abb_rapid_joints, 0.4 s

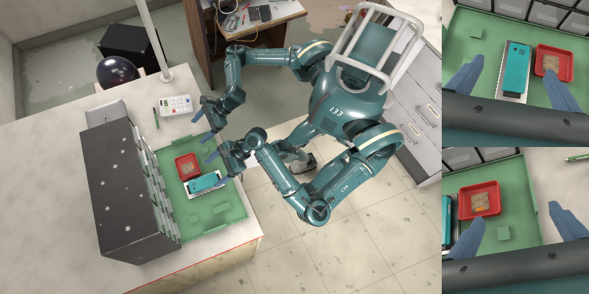R joints 87 31 -68 103 -133 91 63, 586 -110 103, 75 0 -66, 1 -100 0, 90. L joints 83 22 -59 98 -140 97 58, 596 84 125, 76 0 -66, 0 -100 0, 85. Torso joints 250. Base. Camera 640 474 1067, -10 -45 -89, -93 35 -7
T_ROB_R: MoveAbsJ [86.7,30.8,-67.7,103.1,-133.3,90.9,62.6], vmax, fine, tool0;
T_ROB_R: g_MoveTo 90.3;
T_ROB_L: MoveAbsJ [83.3,22.4,-59.4,97.7,-139.5,96.8,57.7], vmax, fine, tool0;
T_ROB_L: g_MoveTo 84.9;
Set_torso [249.9];
Set_base [0.0,0.0,0.0];

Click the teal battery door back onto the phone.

T_ROB_L: MoveAbsJ [83.9,22.8,-58.8,99.1,-138.6,98.4,58.1], vmax, fine, tool0;
Set_base [0.0,-0.1,0.0];
